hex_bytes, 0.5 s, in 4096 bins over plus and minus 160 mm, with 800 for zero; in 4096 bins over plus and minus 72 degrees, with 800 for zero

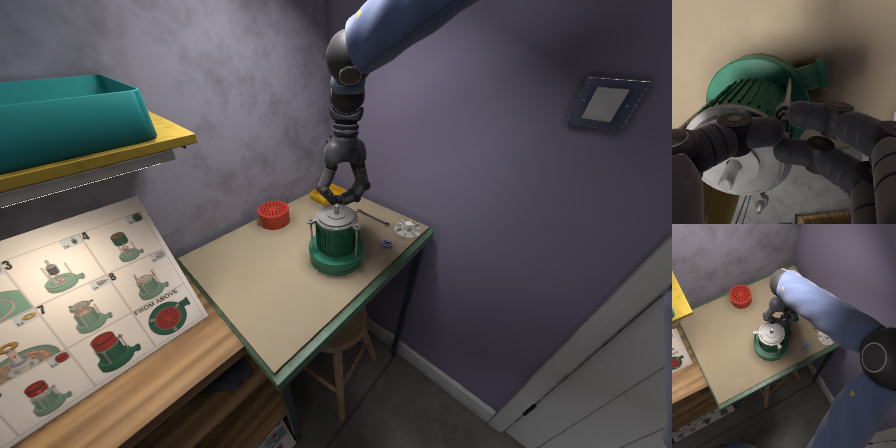R 20 374 606, -2 99 -10, 89 6 45, 0, tips 0 -12 159, 15 11 160, -15 3 157. Base. Head -8 36. Camera 534, 0 59 80, 100 0 0

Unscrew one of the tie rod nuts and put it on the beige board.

7FC81C7F8807807648FFF800800800800800800800800800800800800800800
